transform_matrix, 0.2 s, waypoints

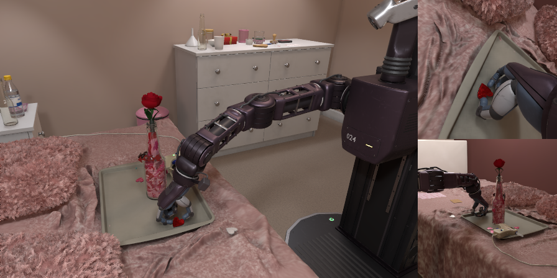R 675 -52 3, -22 7 -97, 94 -23 -23, 15, tips 14 20 91, 14 57 92, 5 38 54, -9 35 48, -18 34 44. Camera 861 524 514, -39 -82 -42, -91 42 1
matrix: 0.244 0.943 -0.225 0.675 0.970 -0.235 0.065 -0.052 0.009 -0.234 -0.972 0.003; gripper: 0.015; thumb: 0.014 0.020 0.091; index: 0.014 0.057 0.092; middle: 0.005 0.038 0.054; ring: -0.009 0.035 0.048; little: -0.018 0.034 0.044

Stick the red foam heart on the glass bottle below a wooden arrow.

matrix: 0.234 0.962 -0.138 0.676 0.969 -0.219 0.117 -0.052 0.083 -0.161 -0.984 0.004; gripper: 0.000; thumb: 0.014 0.023 0.089; index: 0.016 0.052 0.090; ring: -0.008 0.035 0.049
